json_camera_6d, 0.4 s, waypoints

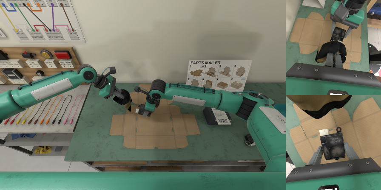R 19 86 723, -24 53 81, 20 -79 58, 63. L -109 3 655, 63 46 62, -1 81 -59, 3. Base. Head 0 50. Camera 739, 0 -64 -77
{"right": {"position": [0.019, 0.086, 0.723], "rotation": [-0.951, -0.300, -0.080, 0.201, -0.791, 0.578], "gripper": 0.063}, "left": {"position": [-0.109, 0.003, 0.655], "rotation": [0.777, -0.365, -0.513, -0.010, 0.807, -0.591], "gripper": 0.003}, "base": [0.000, 0.000, 0.000], "head": [0.001, 0.873]}

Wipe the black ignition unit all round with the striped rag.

{"right": {"position": [0.021, 0.151, 0.775], "rotation": [-0.956, -0.287, 0.057, 0.259, -0.742, 0.618], "gripper": 0.054}, "left": {"position": [-0.111, 0.020, 0.668], "rotation": [0.788, -0.396, -0.472, -0.003, 0.763, -0.647], "gripper": 0.003}, "base": [0.000, 0.000, 0.000], "head": [0.001, 0.873]}
